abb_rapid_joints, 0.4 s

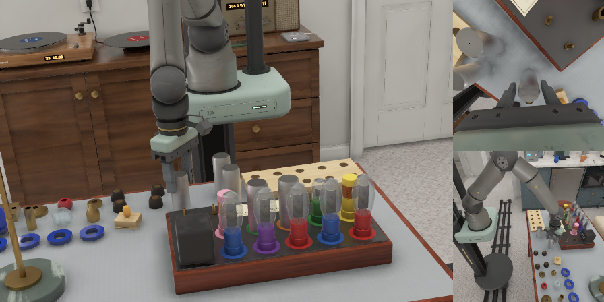R joints 26 39 12 105 -12 37 -56, 530 -144 81, 0 0 -100, 77 -64 0, 52. Torso joints 509. Base. Camera 1767 -186 675, -91 11 -39, 15 99 -7
MoveAbsJ [25.7,39.4,11.9,104.9,-12.4,37.0,-56.5], vmax, fine, tool0;
g_MoveTo 52.2;
Set_torso [509.1];
Set_base [0.0,0.0,0.0];

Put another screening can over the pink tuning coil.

MoveAbsJ [25.6,39.5,11.9,104.9,-12.5,36.8,-56.4], vmax, fine, tool0;
g_MoveTo 48.2;
Set_base [0.0,0.2,0.0];
